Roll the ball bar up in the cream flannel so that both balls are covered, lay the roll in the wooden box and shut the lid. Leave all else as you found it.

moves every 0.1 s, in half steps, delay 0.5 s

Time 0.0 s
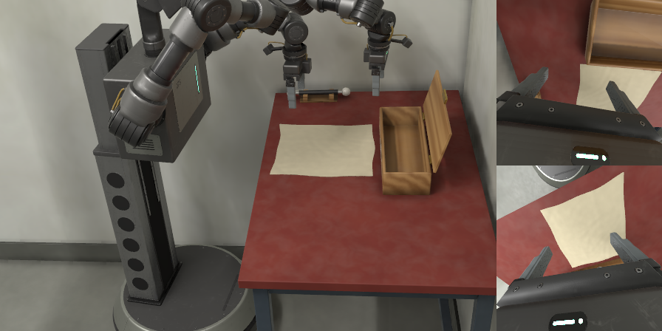C534 R516747707500600500527500596110e461656669 L581761741500600500473500404110e522691766

hold
R500496500 L500496500
R500484500e500484500 L500484500e500484500
R500468500e500468500 L500468500e500468500
R498452499e498454499 L498452499e500454500
R498444499e496452501 L498442499e497452495
R500446500e496452499 L500446500e497452495
R500450500e498454499 L500450500e499454497
R500458500e500456500 L500458500e500456500
R500458500e500456500 L500458500e502456501
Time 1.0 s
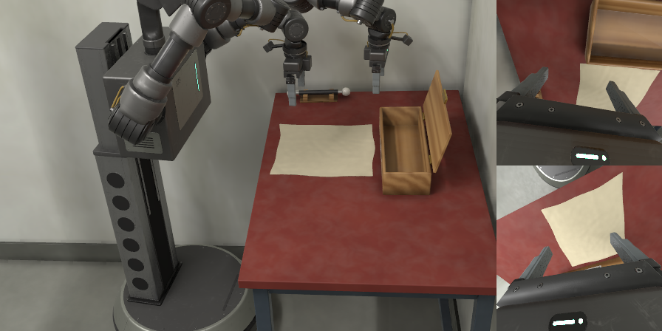C534 R516744707500600500527500596110e461653669 L581758741500600500473500404110e522687766

R498456499e500456500 L500456500e500456500
R498456499e501456498 L498456499e500456500
R500458500e502458501 L498458499e500458500
R500466500e504460499 L500464500e503460505
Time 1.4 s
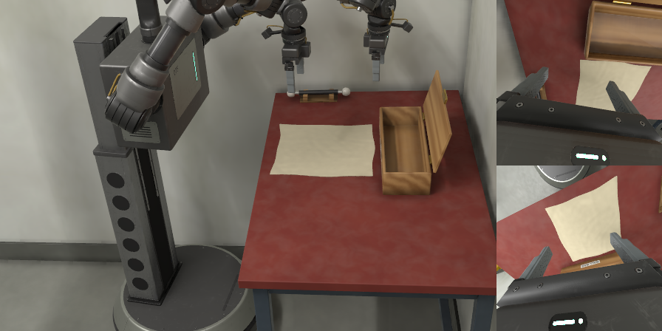C534 R516733707500600500527500596110e460643669 L581747741500600500473500404110e522678765

R500478500e506468500 L500478500e504468508
L500492500
hold
hold
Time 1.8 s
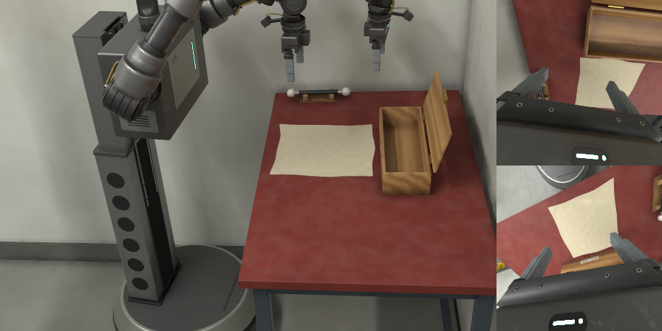C534 R516724707500600500527500596110e460634669 L581739741500600500473500404110e522669765

hold
hold
R486510491500516500460 L494504494504506499460
R472526482500536500500 L487514483508514496460e495486496
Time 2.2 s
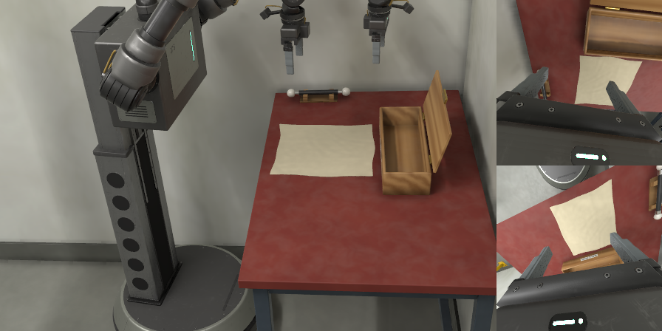C534 R516719707500600500527500596110e461628669 L581734741500600500473500404110e522663766

R454546468500558500500 L477526469515524494460
R444556460500572500500 L467532460517532493460
R437562456500580500500 L460540449522540491461
R437562456500582500500 L458546442523546487500
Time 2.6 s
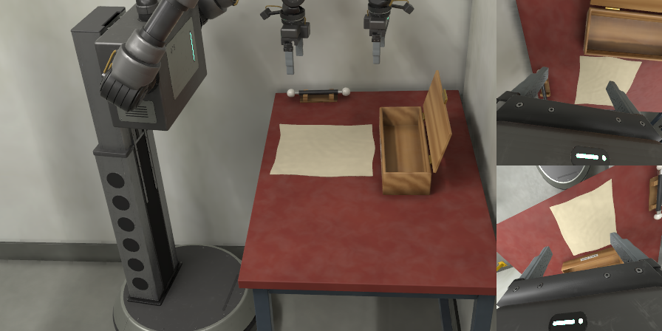C534 R516720707500600500527500596110e461628669 L581734741500600500473500404110e522663766

R437564456500582500500e516516446 L457550439525548483500
R436564458500582500500e515518454 L456550441523546480500
R436564458500584500500e518520460 L461544445519542481500
R436562458500582500500e521524463 L467536453514536484500
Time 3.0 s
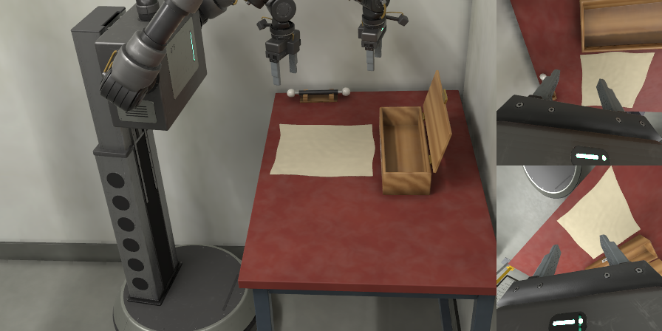C534 R506729701500600500564500577070e463629660 L576739735505599510457511410063e521661764

R437562456500582500500e521526469 L476526465510528489500
R440560459500580500500e521528475 L483520475507518492500
R450550466499566502500e520524485
R463536477499548502500 L497502497501504498500
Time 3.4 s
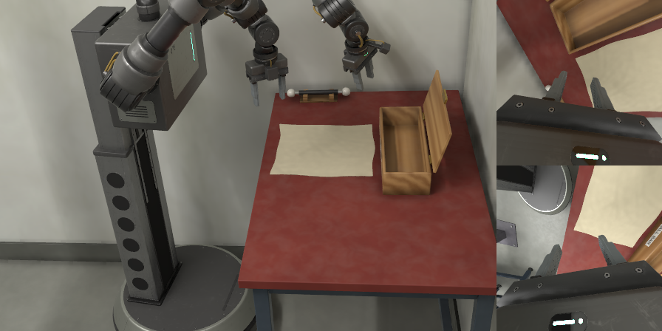C534 R494742692500600500595500531070e466632649 L567749723522595522434531432046e519661756

R480518489500526500500
hold
R500500500 L500500500
hold
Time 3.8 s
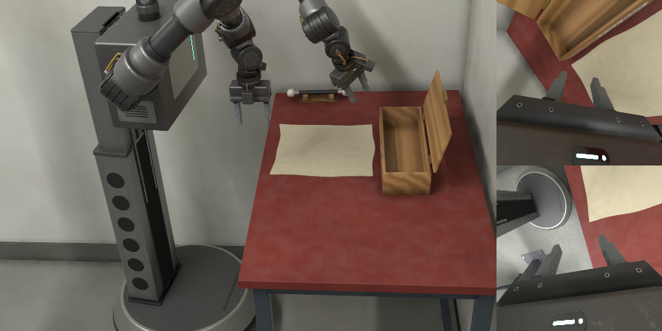C534 R481754683501600500597499476070e470637643 L563754717533591524426541447046e517662750

hold
B500500498
B500500492
B500500482
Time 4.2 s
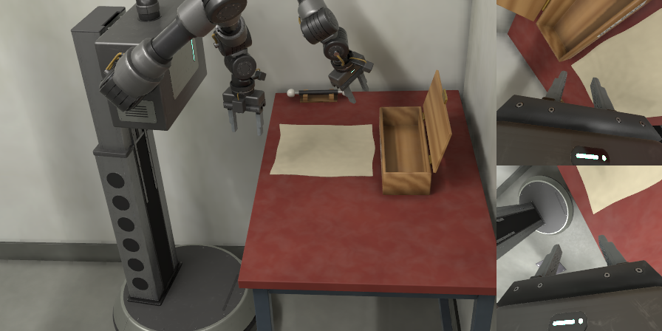C534 R478758681500600500592500460070e473640641 L563754717534591523425541448046e517662749

B500500472
B500500463
R497500497 L499498496 B500500455
B500500447
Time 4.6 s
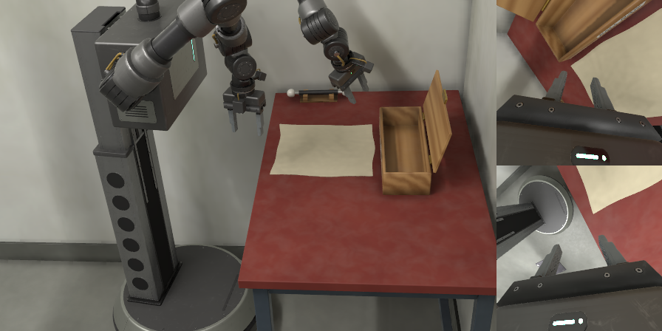C534 R478758681500600500592500460070e473640641 L563755716534591523425541448046e517662749

L499500497 B500500440
B500500432
R499498497 B500500426
B500500422
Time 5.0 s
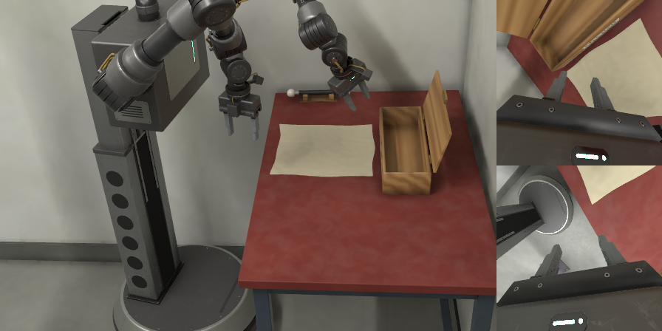C534 R475758676500600500589500454070e467640637 L562755705535591521422541453046e518662741

B500500419
L498498499 B500500416
R499500502 B500500413
B500500414
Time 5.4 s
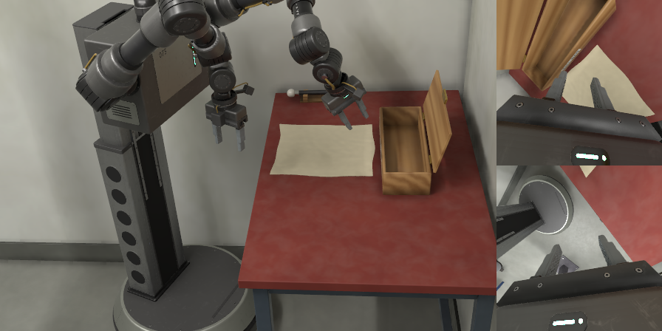C534 R464758663500600500578500438070e451640627 L556755674539591514414541469046e520662721

B500500415
B500500416
B500500419
B500500423
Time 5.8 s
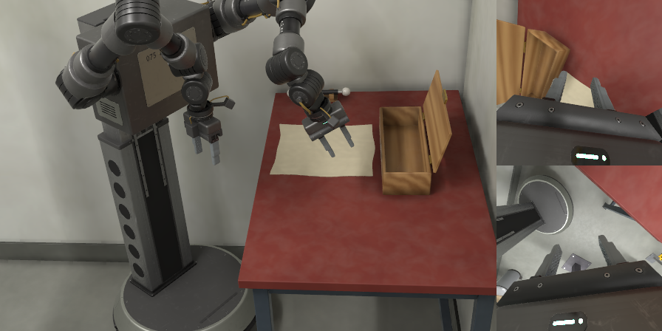C534 R448758650500600500562500421070e427640618 L540755639541591504409541490046e516662694

B500500427
B500500432
B500500439
L501500503 B500500447
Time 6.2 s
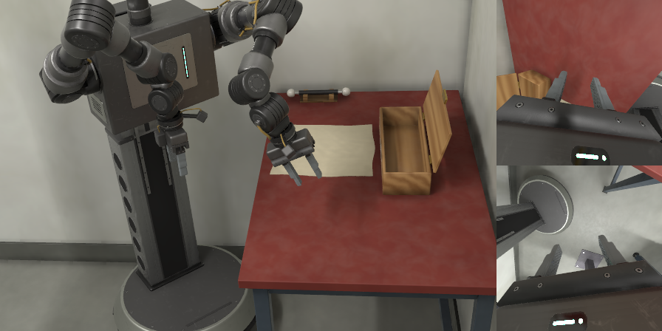C534 R429758641500600500541500409070e401640615 L515755609541591494410541512046e505662667

B500500454
B500500464
L504500501 B500500473
R504500501 B500500482
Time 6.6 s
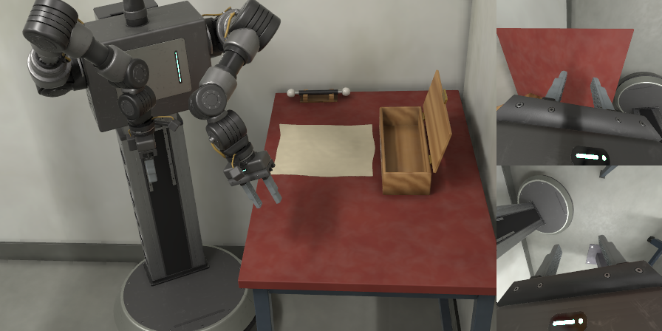C534 R411758637500600500521500402070e378640618 L489754588539591486414541530046e491662647

B500500491
L504500501 B504500498
B513500501
B525500501
